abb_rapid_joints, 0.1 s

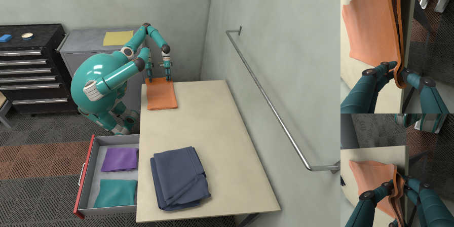R joints 150 -11 -86 69 106 -109 -5, 308 181 832, 27 -48 -83, -29 78 -55, 0, tips 0 -9 146, 12 8 146, -12 7 148. L joints 89 110 -58 130 116 -47 -31, 445 234 833, 23 -51 -83, -28 78 -56, 0, tips 0 10 146, 12 -7 147, -12 -6 148. Torso joints 303. Base. Camera 802 -977 1802, -18 65 -74, 96 27 0
T_ROB_R: MoveAbsJ [150.4,-10.7,-86.3,68.8,106.3,-108.6,-4.9], vmax, fine, tool0;
T_ROB_R: g_MoveTo 0.0;
T_ROB_R: Set_thumb [0.0,-9.2,146.0];
T_ROB_R: Set_index [11.5,7.8,146.1];
T_ROB_R: Set_middle [-11.5,7.4,147.6];
T_ROB_L: MoveAbsJ [89.5,110.3,-58.2,130.2,116.5,-47.0,-31.2], vmax, fine, tool0;
T_ROB_L: g_MoveTo 0.0;
T_ROB_L: Set_thumb [0.0,10.0,146.3];
T_ROB_L: Set_index [11.5,-7.3,147.5];
T_ROB_L: Set_middle [-11.5,-6.4,147.5];
Set_torso [302.7];
Set_base [0.0,0.0,0.0];

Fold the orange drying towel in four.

T_ROB_R: MoveAbsJ [151.2,-8.9,-85.9,70.9,107.1,-107.8,-4.4], vmax, fine, tool0;
T_ROB_R: Set_thumb [0.0,16.1,130.9];
T_ROB_R: Set_index [11.5,-9.6,137.2];
T_ROB_R: Set_middle [-11.5,-14.2,136.5];
T_ROB_L: MoveAbsJ [90.7,109.3,-57.0,130.0,115.5,-49.7,-28.7], vmax, fine, tool0;
T_ROB_L: Set_thumb [0.0,-16.3,131.9];
T_ROB_L: Set_index [11.5,14.5,136.8];
T_ROB_L: Set_middle [-11.5,13.5,137.1];
Set_base [-0.1,-0.1,0.0];
